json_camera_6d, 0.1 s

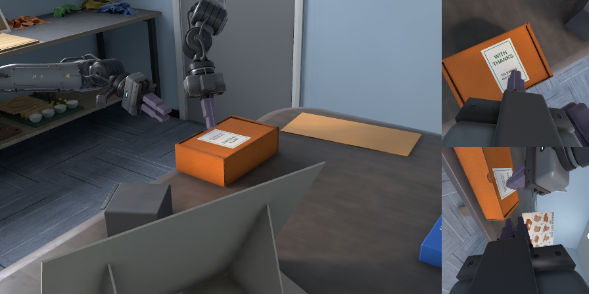R -142 -84 1362, 75 54 -39, 24 -77 -59, 12. L -24 -59 1368, 18 98 -10, -96 15 -25, 0. Base. Camera 631, -3 -91 -42
{"right": {"position": [-0.142, -0.084, 1.362], "rotation": [0.617, -0.351, 0.705, 0.244, -0.766, -0.595], "gripper": 0.012}, "left": {"position": [-0.024, -0.059, 1.368], "rotation": [0.231, -0.144, -0.962, -0.957, 0.147, -0.252], "gripper": 0.000}, "base": [0.000, 0.000, 0.000]}

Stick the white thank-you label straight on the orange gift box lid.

{"right": {"position": [-0.142, -0.084, 1.362], "rotation": [0.617, -0.351, 0.705, 0.244, -0.766, -0.595], "gripper": 0.040}, "left": {"position": [-0.017, -0.087, 1.369], "rotation": [0.230, -0.144, -0.962, -0.957, 0.148, -0.251], "gripper": 0.040}, "base": [0.000, 0.000, 0.000]}
